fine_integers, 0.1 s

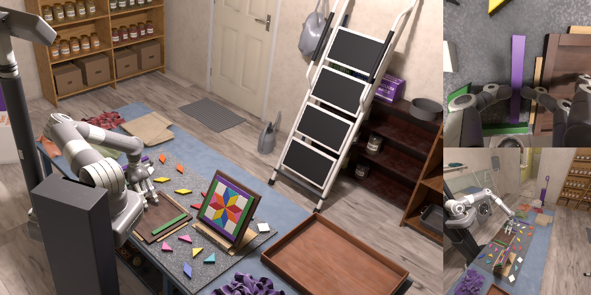R 558 175 29, -3 -6 -100, -47 -88 6, 14, tips 0 -21 158, 30 116 164, 0 16 160, -30 116 164. Base. Camera -834 -675 1435, 79 25 -57, 34 -94 6
55822,17510,2880,29878,-7433,-217,1380,0,-2124,15795,3034,11643,16401,0,1587,16011,-3034,11644,16401,0,0,0

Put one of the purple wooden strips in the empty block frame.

55829,17528,3865,29875,-7434,-219,0,0,-1812,15683,3034,11143,16701,0,1117,15817,-3034,11144,16701,0,0,3
